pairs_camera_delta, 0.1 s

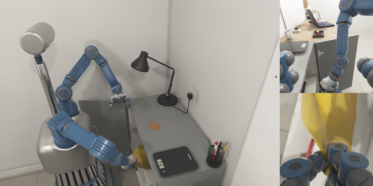R -43 486 1408, 43 39 82, 69 -72 -1, 0, tips 0 -9 117, 16 8 119, -15 9 120. L -129 85 1360, 21 58 -79, -98 14 -16, 82, tips 0 53 116, 15 -51 117, -15 -51 117. Camera 1760, -4 -85 -53

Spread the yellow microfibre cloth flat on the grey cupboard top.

R: position x=-6 y=-23 z=-39 rotation rx=+0.3 ry=+0.0 rz=+3.7 thumb thumb_x=+0 thumb_y=+11 thumb_z=-8 index index_x=-1 index_y=-7 index_z=-4 middle middle_x=+0 middle_y=-8 middle_z=-4 | L: position x=+0 y=+0 z=+0 grip=+1 thumb thumb_x=+0 thumb_y=+0 thumb_z=+0
